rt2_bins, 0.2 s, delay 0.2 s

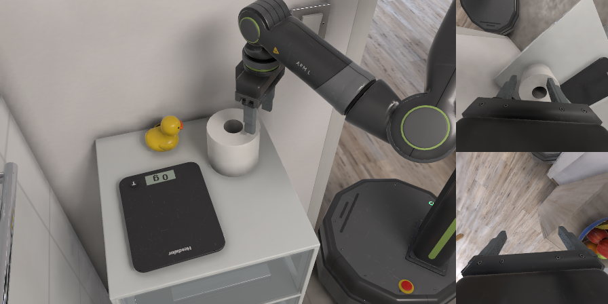R 641 -233 220, 0 0 -100, 0 100 0, 110. L 380 421 128, -1 0 -100, 0 100 0, 63. Camera 130 973 704, 33 -57 -75, -87 -50 -1

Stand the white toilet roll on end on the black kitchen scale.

0 128 128 128 128 128 128 0 142 124 127 128 128 128 109
